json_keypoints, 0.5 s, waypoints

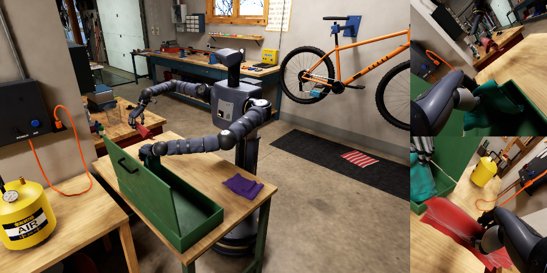R 493 -416 247, 2 0 -100, 99 10 2, 29, tips 16 25 124, 21 70 125, 4 69 125, -13 67 122, -27 66 109. L 607 -111 194, 0 -38 -92, 0 92 -38, 0, tips 17 -43 123, 21 -57 126, 4 -54 125, -13 -49 121, -28 -50 110. Base. Camera 1137 960 926, -59 -66 -46, -74 67 -2
{"right": {"points": [490.7, -416.7, 367.4, 468.3, -418.9, 247.0, 517.4, -413.9, 247.9], "thumb": [16.5, 25.2, 124.0], "index": [21.0, 70.3, 125.5], "middle": [3.6, 68.8, 124.7], "ring": [-13.1, 66.6, 122.1], "little": [-27.5, 65.9, 109.5]}, "left": {"points": [606.7, -65.2, 305.3, 606.8, -101.6, 190.5, 606.8, -120.1, 198.1], "thumb": [16.7, -42.5, 122.6], "index": [20.6, -56.7, 125.7], "middle": [4.0, -54.2, 125.4], "ring": [-12.8, -48.6, 121.3], "little": [-27.8, -50.2, 109.6]}, "base": [0.0, 0.0, 0.000]}

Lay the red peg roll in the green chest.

{"right": {"points": [490.5, -416.8, 367.9, 475.7, -418.2, 247.6, 509.7, -414.8, 248.2], "thumb": [16.7, 43.2, 118.8], "index": [20.7, 58.7, 122.6], "middle": [3.8, 64.6, 123.4], "ring": [-12.6, 64.6, 122.0], "little": [-27.4, 65.9, 109.4]}, "left": {"points": [606.4, -17.0, 286.2, 606.3, -54.8, 171.8, 606.3, -73.2, 179.7], "thumb": [18.7, -64.2, 112.4], "index": [20.4, -40.0, 118.7], "middle": [4.6, -45.4, 120.9], "ring": [-12.8, -48.5, 121.3]}, "base": [0.2, 0.0, 0.000]}
